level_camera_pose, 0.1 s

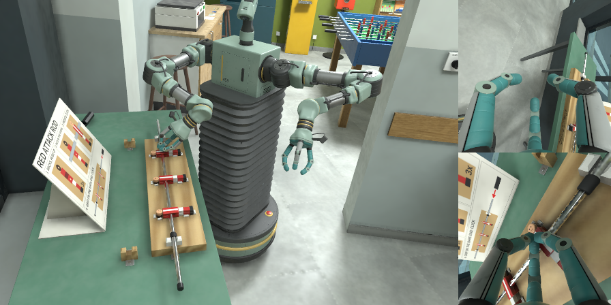R -235 801 1303, -70 70 -16, 68 72 15, 0, tips 0 -8 148, 7 2 146, -6 3 147. L 287 733 1093, -22 70 -68, -22 -72 -66, 49, tips 0 32 147, 28 -16 147, -28 -16 147. Base. Camera 1695, 3 53 85, 100 -6 0
R441700576430570484568572515000t500500500i500500500m500500500 L572683523478570432478428434049t500500500i500500500m500500500 B500500500

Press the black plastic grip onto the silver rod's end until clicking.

R442699576430569484568572515000t500506497i494499497m506498497 L572683523478570432478428434050i501500500m499500500
